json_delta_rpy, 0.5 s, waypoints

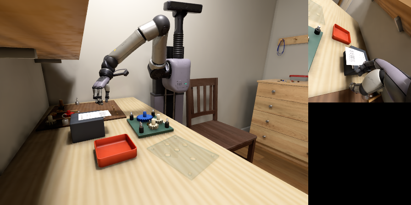R 273 -491 885, 0 1 -100, 79 -62 0, 28, tips 12 19 104, 20 60 105, 5 59 105, -8 34 55. Base. Camera 945 -478 1043, -92 32 -25, 33 95 0

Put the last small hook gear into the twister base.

{"arm": {"position": {"x": -97.5, "y": -108.9, "z": -1.5}, "rotation": {"roll": -0.5, "pitch": 0.2, "yaw": -34.7}, "thumb": {"thumb_x": 0.2, "thumb_y": 0.6, "thumb_z": 0.0}, "index": {"index_x": 0.5, "index_y": -0.4, "index_z": 0.0}, "ring": {"ring_x": 0.0, "ring_y": 0.2, "ring_z": -0.5}}}
